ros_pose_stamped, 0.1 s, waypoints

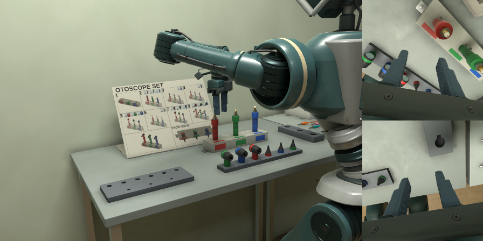R 337 -227 954, 0 -1 -100, 1 -100 1, 40. L 448 130 972, 1 -1 -100, 48 -88 1, 46. Base. Camera -587 796 1248, 87 -42 -24, -44 -89 -5
right_pose: {position: {x: 0.3373, y: -0.2270, z: 0.9536}, orientation: {x: 1.000, y: 0.003, z: -0.002, w: 0.003}}
right_gripper: {position: 0.0399}
left_pose: {position: {x: 0.4482, y: 0.1296, z: 0.9725}, orientation: {x: 0.969, y: 0.246, z: 0.003, w: 0.004}}
left_gripper: {position: 0.0456}
base: {forward: 0.0000, left: 0.0000, turn_left: 0.000}

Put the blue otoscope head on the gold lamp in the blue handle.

right_pose: {position: {x: 0.3372, y: -0.2272, z: 0.9536}, orientation: {x: 1.000, y: -0.002, z: 0.000, w: 0.004}}
left_pose: {position: {x: 0.3984, y: 0.1348, z: 0.9481}, orientation: {x: 0.986, y: 0.170, z: 0.002, w: 0.004}}
